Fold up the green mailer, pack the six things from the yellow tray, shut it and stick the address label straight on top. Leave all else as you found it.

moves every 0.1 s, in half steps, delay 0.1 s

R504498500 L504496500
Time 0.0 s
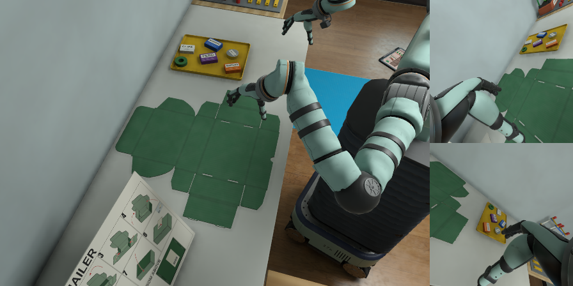C553 R570691508500600500418500557081t513490603i518589604m503590605e637607537 L522684419500600500582500443081t513510603i518411604m503411605e575668347

R502504501e494512506 L502504501
R501520503e488534516 L502520501e504502498
R501536503e487550522 L501534503e505512496
R502538501e487554522 L501536503e500528500
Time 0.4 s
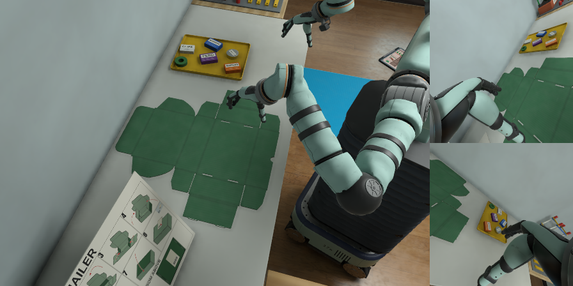C553 R570694508500600500418500557081t513490603i518589604m503590605e635610539 L522688419500600500582500443081t513510603i518411604m503411605e576668346

R502526501e491542518 L503524502e499530502
R505506499e495522511 L505506499e503514499
Re499508506
L508494498
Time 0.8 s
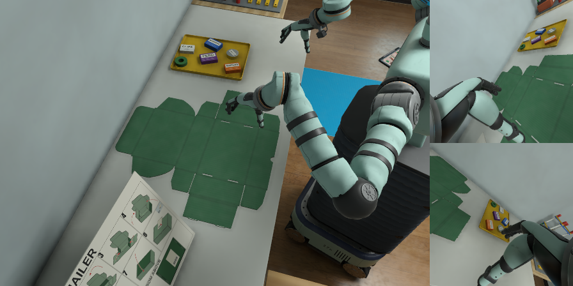C553 R569699508500600500418500557081t513490603i518589604m503590605e634619543 L522692420500600500582500443081t513510603i518411604m503411605e576674346

hold
R502498501
hold
B497505507
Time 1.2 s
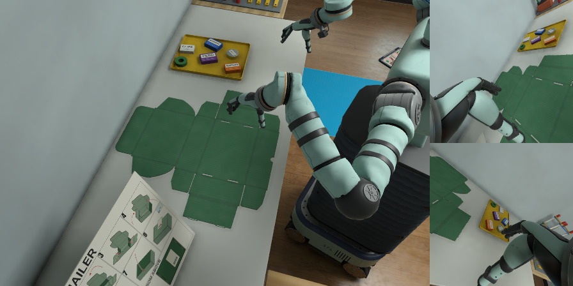C553 R570699508500600500418500557081t513490603i518589604m503590605e634619543 L522692419500600500582500443081t513510603i518411604m503411605e576673346

B491516521
B483528537
B476538550
B471545559
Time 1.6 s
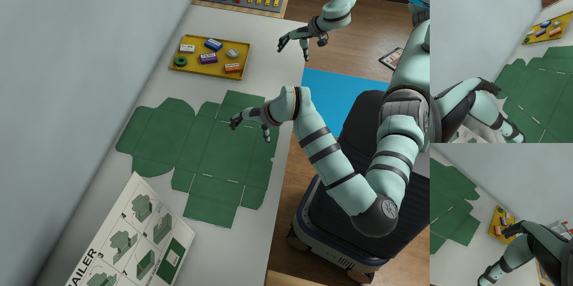C553 R564699486500600499412500548081t513490603i518589604m503590605e624619526 L526692393500600500588500452081t513510603i518411604m503411605e588674324

B469548563
B471546561
B474541554
B480532543
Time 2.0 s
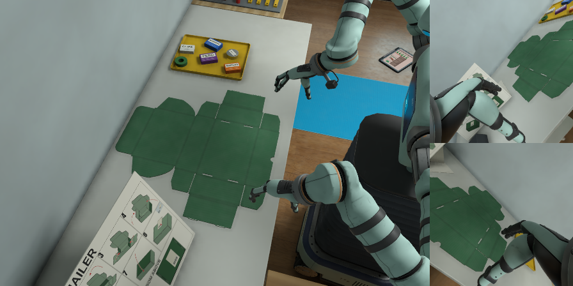C553 R559699441500600500405500531081t513490603i518589604m503590605e611619495 L539693343500600501595500469081t513510603i518411604m503411605e611673289

B488521528
B495509511
hold
hold
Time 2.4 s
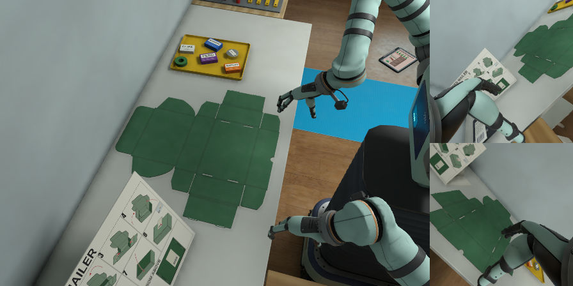C553 R559699431500600500404500527081t513490603i518589604m503590605e608619487 L544692332500600500596500473081t513510603i518411604m503411605e619673280

hold
hold
hold
hold
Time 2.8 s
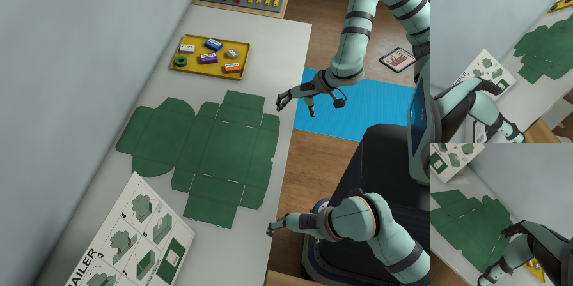C553 R560699431500600500404500527081t513490603i518589604m503590605e608619486 L544692332500600501596500473081t513510603i518411604m503411605e619674280

hold
R501498505
L501496503
L498500496503500499500
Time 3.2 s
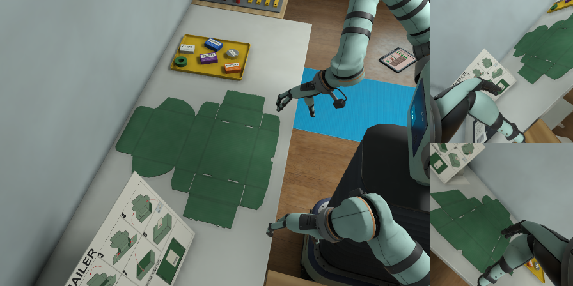C553 R559699431500600500404500527081t513490603i518589604m503590605e608619486 L544692332500600500596500473081t513510603i518411604m503411605e619673281

L490508494508500498500e492514502
L481514493511498497500e485524502
Re498502499 L471522494515498495500e480532506
L462530498518500494500e470542510
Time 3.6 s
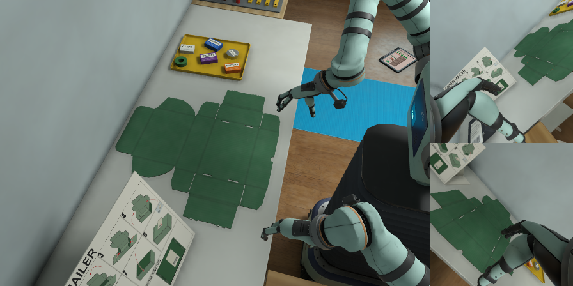C553 R559699431500600500404500527081t513490603i518589604m503590605e608619486 L539696331503600509597499474081t513510603i518411604m503411605e616678281

L453540504520502494500e460544516
L445550513521506492500e453546520
L440558526521508492500e440550529
L434564544520510491500
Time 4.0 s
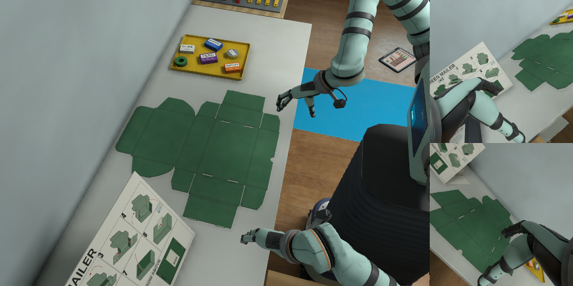C553 R559699431500600500404500527081t513490603i518589604m503590605e608619486 L528706333510597522596497471081t513510603i518411604m503410605e610685284

L430568561517514492500
L430566577514516492500e416536557
L432560592508520495500e412520564
L436552602501522498500e413506571
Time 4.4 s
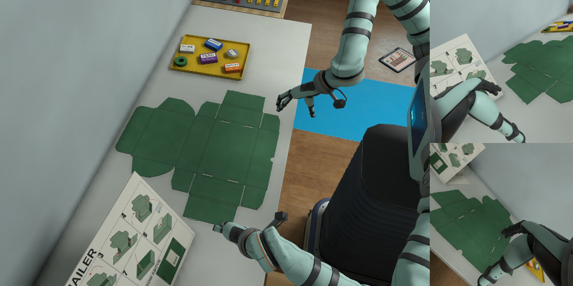C553 R559699431500600500404500527081t513490603i518589604m503590605e608619486 L513721347522592531591493459081t513510603i518411604m503410605e593694294

L441542602495522501500e413492578
L444528597488522504500e421478581
L447516587483520508500e428466580
L449502572480518514500e437458577
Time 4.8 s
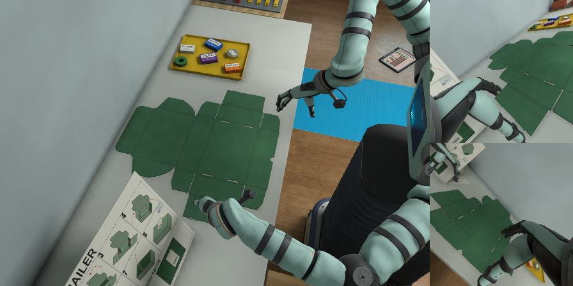C553 R559699431500600500404500527081t513490603i518589604m503590605e608619486 L500730368527594522582489444081t513510603i518411604m503410605e574692310

L451488557478516517500e450454570
L455478543477514519500e458452566
L460470532478512517500e469452559
L466466521481508516500e477458549
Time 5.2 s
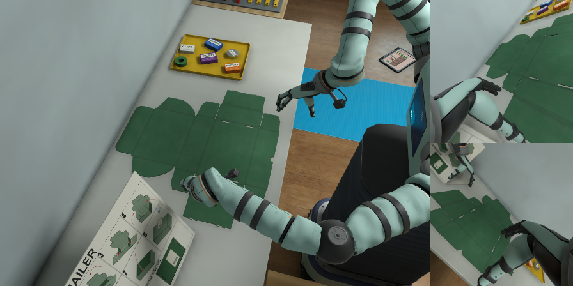C553 R559699431500600500404500527081t513490603i518589604m503590605e608619485 L488729379518598503576488437081t513510603i518411604m503410605e563682325

L475470515485506514500e484468537
L483476508489504510500e491480527
L493486503494502506500e491492518
hold
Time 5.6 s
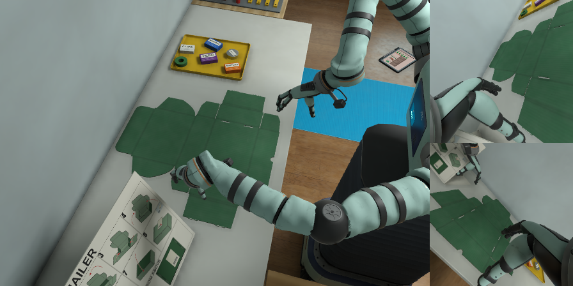C553 R559699431500600500404500527081t513490603i518589604m503590605e608619485 L482724381510599493575488435081t513510603i518411604m503410605e559675333

hold
L503496502
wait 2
R503500499497502498500
R506504494488508493500e493510508 L504496500
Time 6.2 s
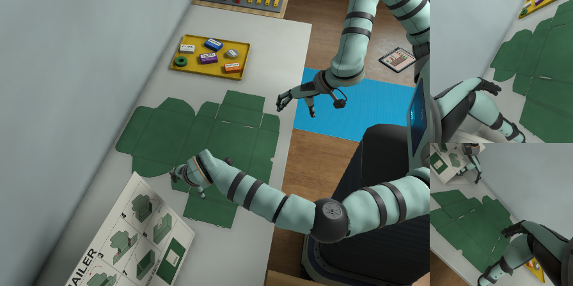C553 R559699431500600500404500527081t513490603i518589604m503590605e608619486 L482723381509599492575488435081t513510603i518411604m503410605e559674333

R508510486478514489500e492512509
R510514480468520483500e490516513
R510514471458528477500e486522515
R508510463448536473500e486526519
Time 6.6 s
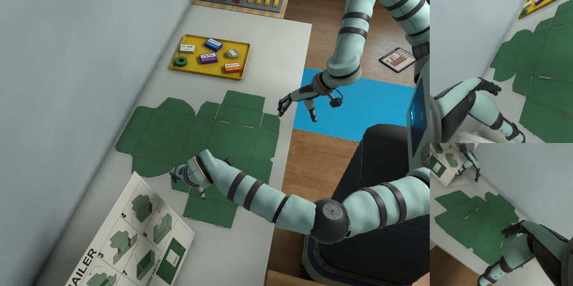C553 R561702427508598484407513535081t513490603i518589604m503590605e607621487 L482723381509599492575488435081t513510603i518411604m503410605e559674333

R505506456440544468500e484532523
R498498450431552463500e482536526
R487484448423562458500e483540532
R472470450417572452500e483544532
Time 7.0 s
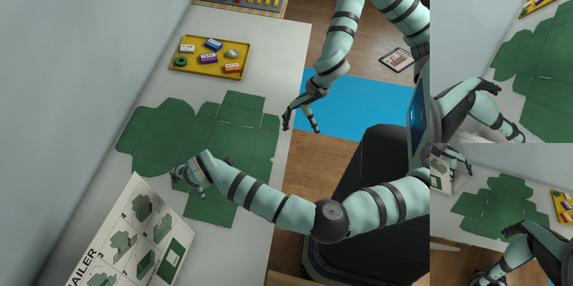C553 R561702414516573433435559548081t513490603i518589604m503590605e603629493 L482723381509599492575488435081t513510603i518411604m503410605e559674333

R448458459411582446500e482552534
R423448477406592443500e484556537
R400444503404598439500e486560538
R379446537399604434500e488566539
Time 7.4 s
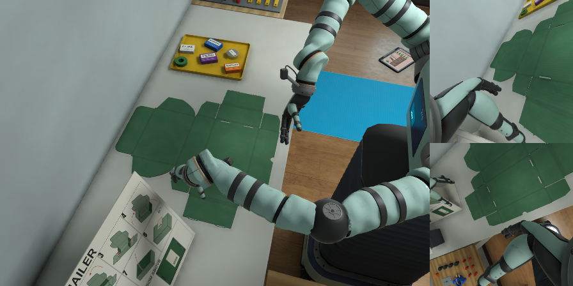C553 R549693406486521403486596523081t513490603i518589604m503590605e601636498 L482723381509599492575488435081t513510603i518411604m503410605e559674333

R365458577397610431500e493566543
R361474614397614431500
R365490642398612436500
R378498660401610447500e498560527
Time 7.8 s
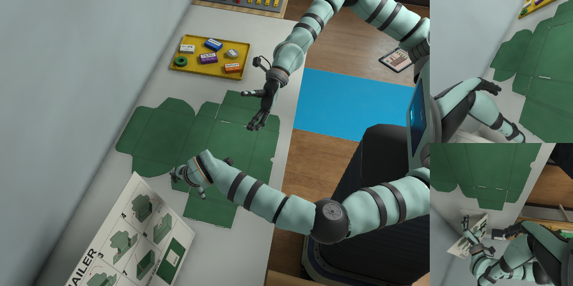C553 R517683421417486446523579443081t513490603i518589604m503590605e599648506 L482724381509599492575488435081t513510603i518411604m503410605e559674333

R399510666410606455500e498556520
R427528671419602456500e495548511
R454550669423598453500e498548511
R483568656427592454500e498550511
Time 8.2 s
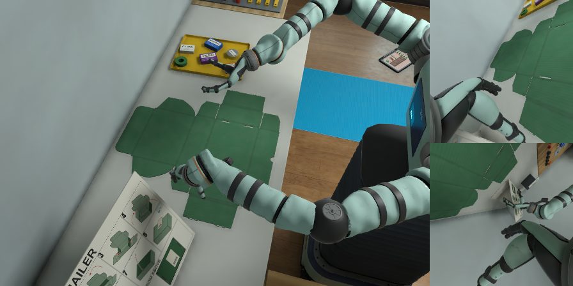C553 R493687460404513526477521405081t513490603i518589604m503590605e600658511 L482723381509599492575488435081t513510603i518411604m503410605e559674333

R509584636433586452500e499544506
R529586614436578452500e500534504
R544576583437568453500e501532505
R551566554438558455500e501530505
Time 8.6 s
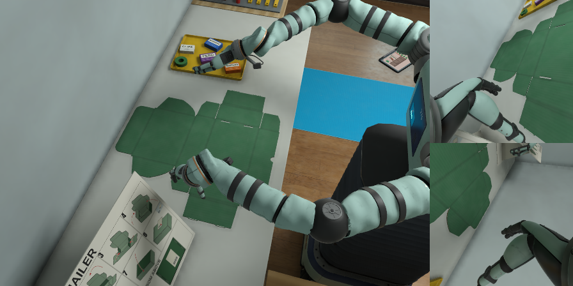C553 R496709493455571555420495440081t513490603i518589604m503590605e601669514 L482723381509599492575488435081t513510603i518411604m503410605e559674333

R551550531442548460500e504524505
R547534515446540465500e502520504
R545526504453532469500e501518503
R539518498460526473500e502516501
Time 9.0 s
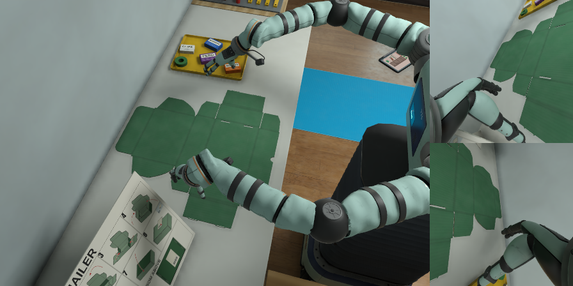C553 R506720498491595531405501469081t513490603i518589604m503590605e602672516 L482723381509599492575488435081t513510603i518411604m503410605e559674333

R528506496468520480500e501512498
R524504496476514485500
R516500496485508491500
R508498498491504495500
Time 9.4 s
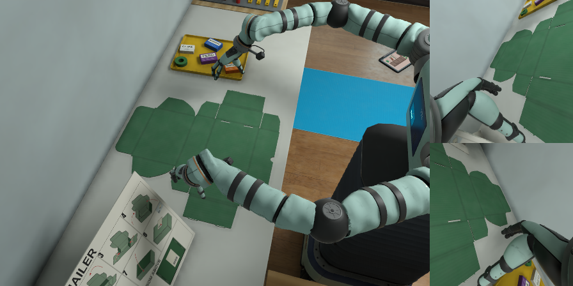C553 R513723497510599506402511483081t513490603i518589604m503590605e603674518 L482723381509599492575488435081t513510603i518411604m503410605e559674333

R504498500
hold
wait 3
R504496500
R505494499
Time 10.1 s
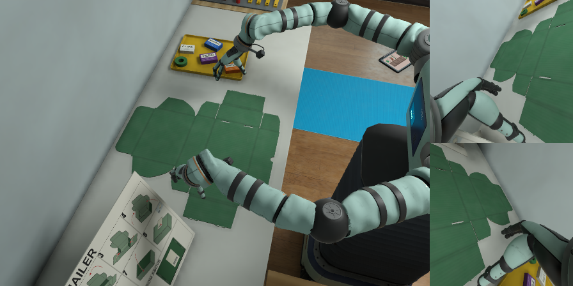C553 R514723496512599502402512485081t513490603i518589604m503590605e603674518 L482723381509599492575488435081t513510603i518411604m503410605e559674333

R505494499
hold
hold
R503516499 L504516500
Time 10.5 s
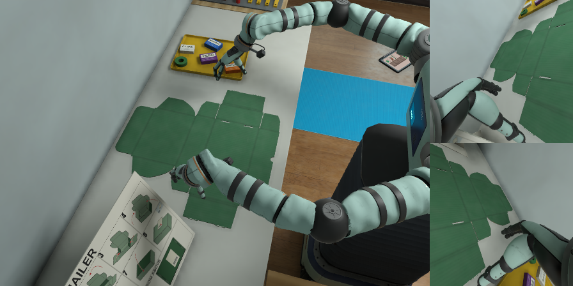C553 R514723496512599502402512485081t513490603i518589604m503590605e604674518 L482723381509599492575488435081t513510603i518411604m503410605e559674333

R503540499 L506538501
R503558499 L504554500
R503562499 L504560500
R503554499 L504552500
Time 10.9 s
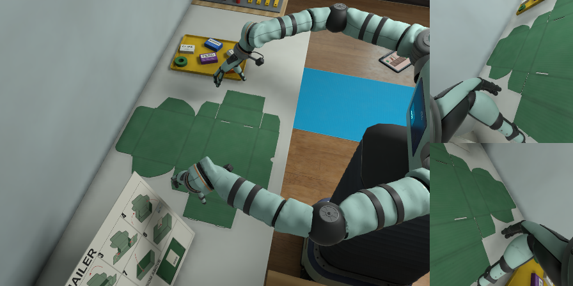C553 R514733496512599502402513485081t513490603i518589604m503590605e603678518 L482733381509599492575488435081t513510603i518411604m503410605e559678333

R504538500 L504536500
R504516500 L504516500
hold
R503498499
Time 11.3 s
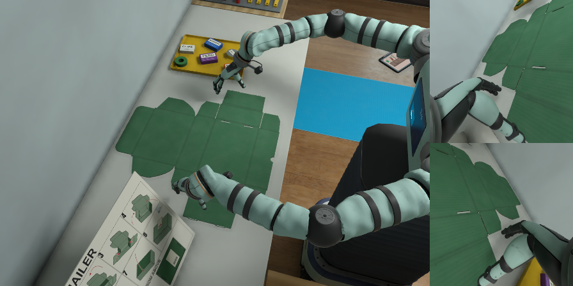C553 R514740496512599502402512485081t513490603i518589604m503590605e603683517 L483740381509599492575488435081t513510603i518411604m503410605e559683334

hold
R503496499
hold
hold
L505492499
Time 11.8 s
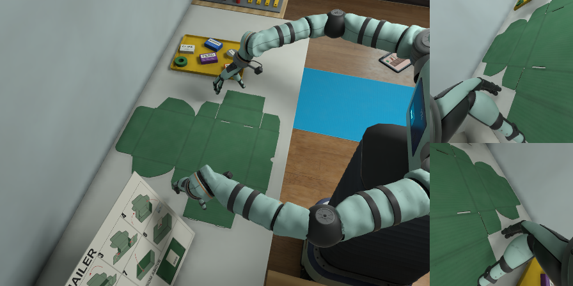C553 R514740496512599502402512485081t513490603i518589604m503590605e603683517 L483740381509599492575488435081t513510603i518411604m503410605e559683334

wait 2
L504496500
hold
R504502500 L504502500
R507520500 L508520502500498500500
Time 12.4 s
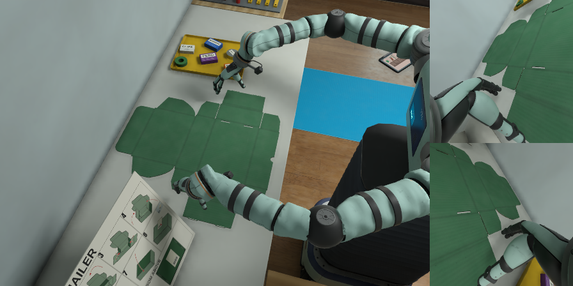C553 R514740496512599502402512485081t513490603i518589604m503590605e603683517 L483740381509599492575488435081t513510603i518411604m503410605e559682333

R509534501 L510534503
R508534502 L510536503
R509530501 L508530502
R507524500499498502500 L507524500
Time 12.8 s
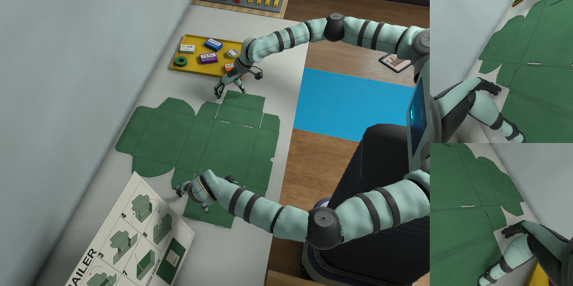C553 R516748497512599502402512485081t513490603i518589604m503590605e604687516 L484747382509599492575488435081t513510603i518411604m503410605e560686334

R507518500 L507518500
R505506499 L504508500
hold
hold
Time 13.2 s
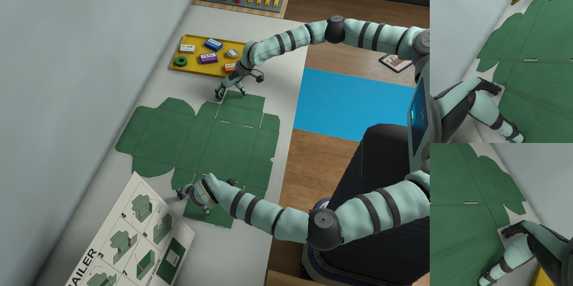C553 R516750496511599501402511484081t513490603i518589604m503591605e604689517 L485750382509599493575489435081t513510603i518411604m503410605e560688334

R509504496m501498501 L513502498498498499500
R519502493 L524500496
R534502495 L536500498e507486474
R547502500m502495502 L547500503m501504501
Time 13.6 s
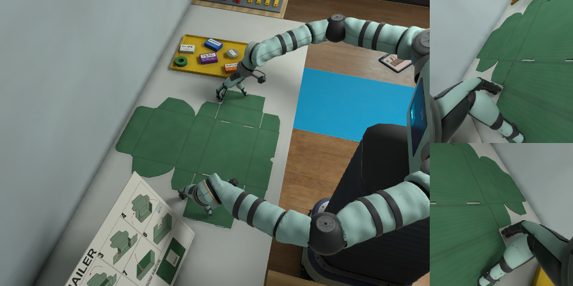C553 R518751496510599502402510484081t513490603i518589604m503593604e606689518 L487750382508599492576489436081t513510603i518411604m503407604e561687331

R555502505 L553500504
R556502508m501493502e530488532 L557500506m502505502
R556502508m501492502 L558500509
R559502510m500492501 L558500509m501504501
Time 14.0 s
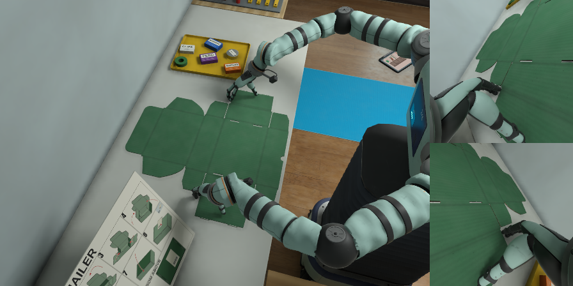C553 R529750497510600502402510484081t513490603i518590604m504592605e613687526 L498750383508599492576489436081t513510603i517410604m503409605e564683323

R561502511m500493501 L559502510m501504501
R561504511i500499501 L561502511
R561504511 L562502510i500501501m501504501
R561502511 L561502511
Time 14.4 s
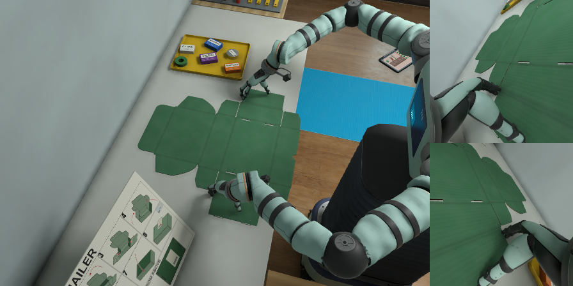C553 R543750499510600502402510483081t513490603i518589604m504589605e625684535 L512750385508599493576489436081t513510603i518411604m504410605e567681316

R561504511m499495501 L559502510
R558504512 L558502509i501500500
R557504511 L556502508
R555504510 L555502510
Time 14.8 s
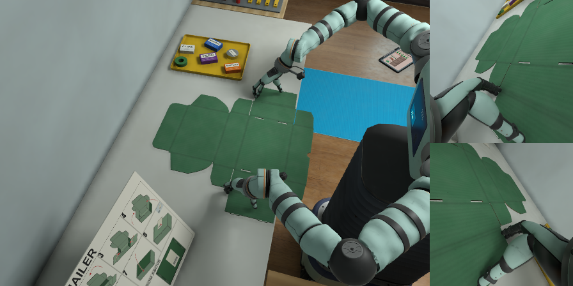C553 R553750501510600502402510483081t513489603i518588605m503589605e632682539 L522750387508599493576489436081t513510603i518412605m504411606e569680314

R550504509m500496501 L549502508i500499499
R541504509 L543502507i500498499
R526504507i500502499m500497501 L526502504
R512504503 Li500497499m500502500
